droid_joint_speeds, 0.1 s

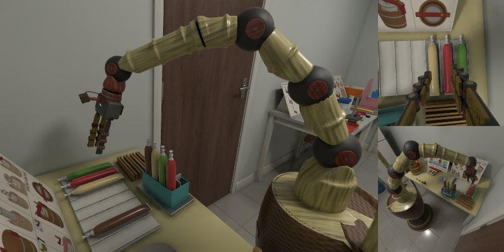R joints -2 34 9 72 9 49 125, 812 63 179, 28 13 -95, 77 -63 13, 37. Torso joints 91. Base. Camera 392 662 540, 15 -92 -37, -98 -19 7

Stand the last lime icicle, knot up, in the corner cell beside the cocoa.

[-0.19, 0.69, -0.15, -0.70, -0.84, 0.30, 0.65, 0.72, 0.000, 0.000, 0.000, 0.00]
